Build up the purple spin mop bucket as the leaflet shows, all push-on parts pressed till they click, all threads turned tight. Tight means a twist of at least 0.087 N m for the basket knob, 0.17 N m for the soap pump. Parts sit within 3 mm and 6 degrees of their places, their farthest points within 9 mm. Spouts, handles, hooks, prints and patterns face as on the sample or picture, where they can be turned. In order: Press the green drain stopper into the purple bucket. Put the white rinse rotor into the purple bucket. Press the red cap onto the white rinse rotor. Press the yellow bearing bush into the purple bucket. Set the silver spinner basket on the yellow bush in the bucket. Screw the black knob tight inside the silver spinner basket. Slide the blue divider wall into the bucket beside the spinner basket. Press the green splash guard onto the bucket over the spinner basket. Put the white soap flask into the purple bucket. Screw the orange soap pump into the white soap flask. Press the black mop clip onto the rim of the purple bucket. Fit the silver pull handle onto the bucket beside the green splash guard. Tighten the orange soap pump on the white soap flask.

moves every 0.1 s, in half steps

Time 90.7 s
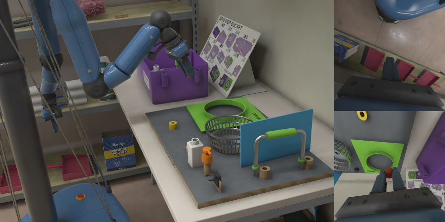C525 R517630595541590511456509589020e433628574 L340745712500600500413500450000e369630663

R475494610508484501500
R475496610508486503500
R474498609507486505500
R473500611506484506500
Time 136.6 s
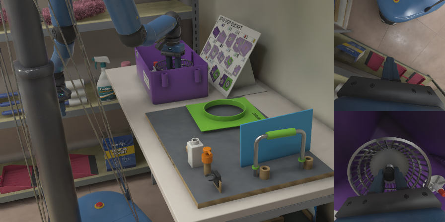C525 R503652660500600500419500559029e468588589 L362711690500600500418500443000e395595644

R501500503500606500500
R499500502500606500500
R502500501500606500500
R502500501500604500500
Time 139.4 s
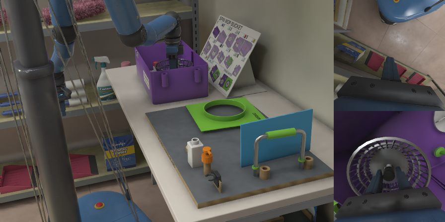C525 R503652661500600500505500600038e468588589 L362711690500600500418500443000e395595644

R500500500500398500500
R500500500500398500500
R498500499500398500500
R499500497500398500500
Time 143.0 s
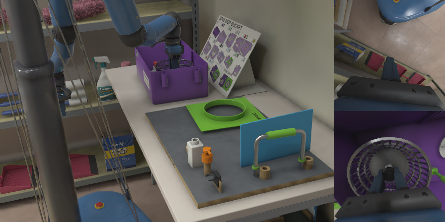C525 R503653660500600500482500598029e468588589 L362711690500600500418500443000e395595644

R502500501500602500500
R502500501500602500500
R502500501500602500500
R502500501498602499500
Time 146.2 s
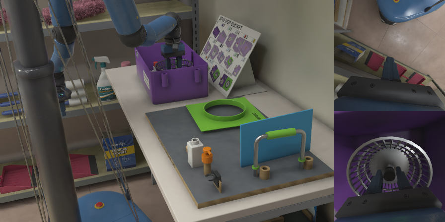C525 R503653660500600500408500460038e468588589 L362711690500600500418500443000e395595644

R500498500500392500500
R500500500500392500500
R500500500500392500500
R500500500500392500500
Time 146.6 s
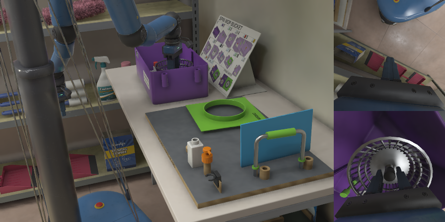C525 R503653661500600500467500406038e468588589 L362711690500600500418500443000e395595644

R500500500500394500500
R500498500500392500500
R500498500500392500496
R500500500500394500500
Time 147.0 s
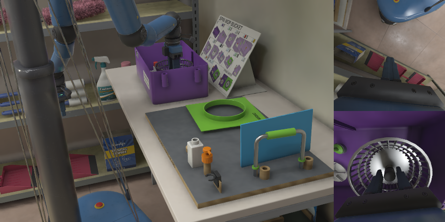C525 R503653661500600500547500412038e468588589 L362711690500600500418500443000e395595644

R500500500500400500500
R500500500500438500500
R500500500500480500500
hold
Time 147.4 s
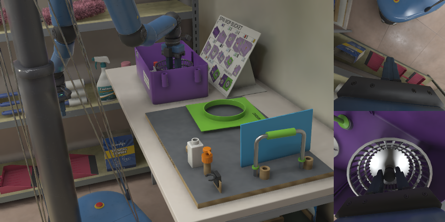C525 R503653661500600500576500435034e468588589 L362711690500600500418500443000e395595644

R500498500500500500492
hold
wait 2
R498498499500500500496
R498498499500508500500
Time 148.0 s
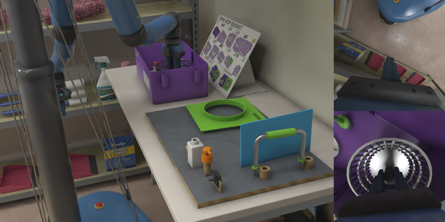C525 R503653661500600500576500435029e468588589 L362711690500600500418500443000e395595644

R498498499500546500500
R498500499500586500500
R498500499500602500500
R498500499500606500500
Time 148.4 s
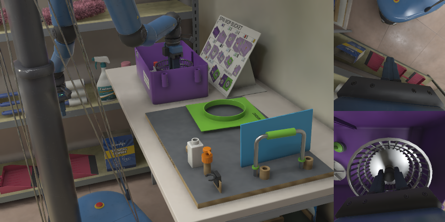C525 R503653660500600500532500405029e468588589 L362711690500600500418500443000e395595644

R498500499500608500500
R497500501500608500500
R497500501500608500500
R499500502500608500500
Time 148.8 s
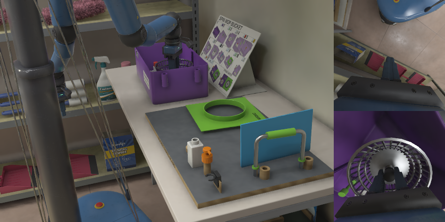C525 R503653660500600500452500412029e468588589 L362711690500600500418500443000e395595644

R499500502500606500500
R499500502500606500500
R499500502500608500500
R499500502500608500500
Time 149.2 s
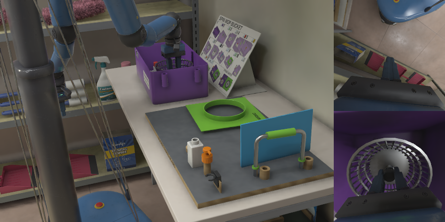C525 R503653660500600500403500475029e468588589 L362711690500600500418500443000e395595644

R500500504500608500500
R501500503500608500500
R501500503500608500500
R501500503500606500500
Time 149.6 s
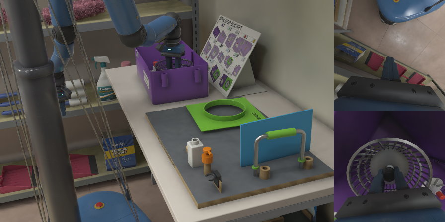C525 R503653660500600500416500555029e468588589 L362711690500600500418500443000e395595644

R501500503500606500500
R501500503500608500500
R503500503500608500500
R504500502500608500500
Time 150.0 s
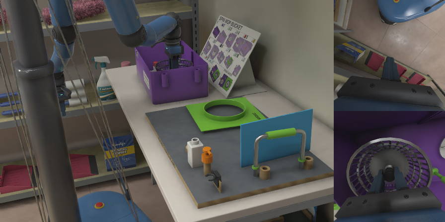C525 R503653660499600500483500598029e468588589 L362711690500600500418500443000e395595644

R504500502499608497500
R502500501499608497500
R502500501500606500500
R502500501500606500500
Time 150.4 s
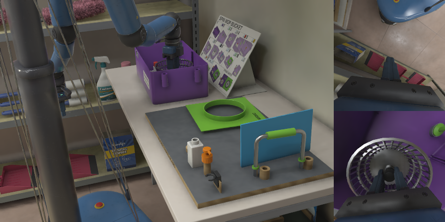C525 R503653661500600500560500580029e468588589 L362711690500600500418500443000e395595644

R503500499500608500500
R503500499500608500500
R503500499498608499500
R501500498498600499510
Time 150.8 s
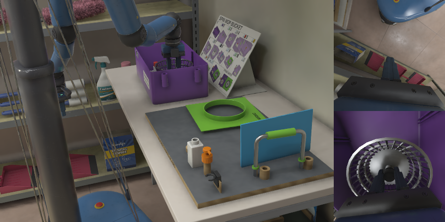C525 R503653661500600500600500509029e468588589 L362711690500600500418500443000e395595644

R501500498500562500509
hold
hold
R500498500
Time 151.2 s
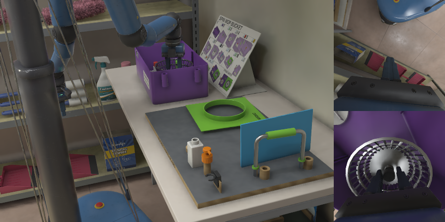C525 R503653660500600500598500482038e468588589 L362711690500600500418500443000e395595644

hold
R499500502500492500500
R500500500500456500500
R500500500500418500500
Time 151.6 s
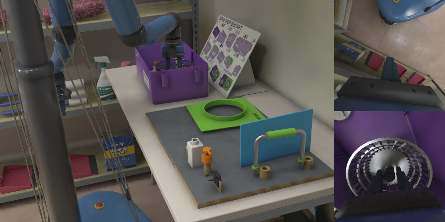C525 R503653661500600500600500497038e468588589 L362711690500600500418500443000e395595644

R500500500500402500500
R498498499500398500500
R498498499500398500500
R500500500500398500500
